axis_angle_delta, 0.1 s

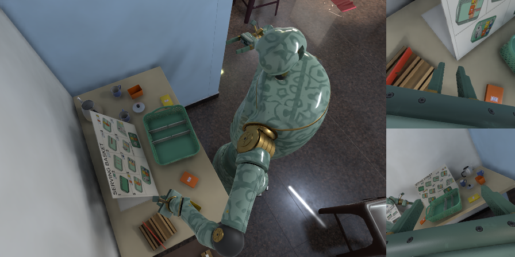R 269 -371 331, 73 68 -7, 62 -71 -34, 110. L 340 478 139, 55 -6 -83, -11 -99 -1, 24. Base. Camera 134 611 1310, 15 -41 -90, -94 -35 0

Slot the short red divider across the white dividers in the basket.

right position: 0.0 0.0 0.0
left position: -1.4 3.4 0.1; rotation: -0.02 -0.01 -1.00 3.9
base: 0.0 0.0 0.0
